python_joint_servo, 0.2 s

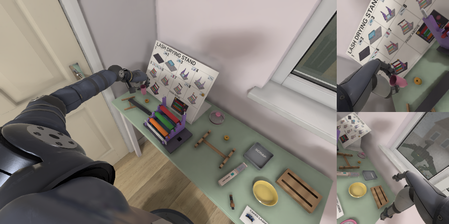R joints -51 53 36 138 58 -36 2, 378 -329 228, 32 12 -94, 88 32 34, 96, tips 15 -12 123, 24 105 125, 7 107 126, -10 40 65, -21 39 60. L joints 25 59 -31 68 79 -32 -40, 596 528 94, 22 18 -96, -92 37 -14, 24, tips 15 -26 124, 24 -66 126, 6 -65 125, -10 -42 57, -22 -41 52. Torso joints 799. Base. Head 33 51. Camera 114 42 704, 52 34 -78, 54 -84 0
right.servo_j([-0.890, 0.922, 0.626, 2.414, 1.013, -0.636, 0.035])
right.gripper.move(0.096)
right.move_thumb(0.015, -0.012, 0.123)
right.move_index(0.024, 0.105, 0.125)
right.move_middle(0.007, 0.107, 0.126)
right.move_ring(-0.010, 0.040, 0.065)
right.move_little(-0.021, 0.039, 0.060)
left.servo_j([0.437, 1.023, -0.533, 1.179, 1.382, -0.563, -0.695])
left.gripper.move(0.024)
left.move_thumb(0.015, -0.026, 0.124)
left.move_index(0.024, -0.066, 0.126)
left.move_middle(0.006, -0.065, 0.125)
left.move_ring(-0.010, -0.042, 0.057)
left.move_little(-0.022, -0.041, 0.052)
torso.move(0.799)
base.move(0.000, 0.000, 0.000)
head.move(0.575, 0.898)

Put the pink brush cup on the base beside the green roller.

right.servo_j([-0.890, 0.923, 0.626, 2.413, 1.014, -0.636, 0.034])
right.move_index(0.024, 0.106, 0.124)
right.move_little(-0.021, 0.039, 0.059)
left.servo_j([0.372, 1.116, -0.540, 1.424, 1.173, -0.571, -0.350])
left.gripper.move(0.009)
left.move_thumb(0.017, -0.047, 0.118)
left.move_index(0.022, -0.053, 0.122)
left.move_middle(0.005, -0.056, 0.121)
left.move_ring(-0.010, -0.043, 0.056)
left.move_little(-0.021, -0.041, 0.051)
head.move(0.572, 0.899)
